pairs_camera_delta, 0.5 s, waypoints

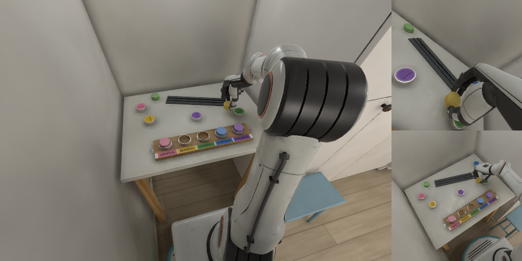R 172 -144 858, 0 66 75, -24 -73 64, 39, tips 21 36 176, 34 96 178, 9 96 178, -14 59 81, -31 59 73. Camera 622, 0 -67 -75

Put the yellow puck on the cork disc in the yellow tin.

position x=-94 y=+65 z=-59 rotation rx=-0.5 ry=-1.0 rz=-0.7 grip=-15 thumb thumb_x=+0 thumb_y=+6 thumb_z=-1 index index_x=-1 index_y=-4 index_z=-1 middle middle_x=+0 middle_y=-2 middle_z=-1 ring ring_x=+0 ring_y=+3 ring_z=-2 little little_x=+1 little_y=+0 little_z=+0
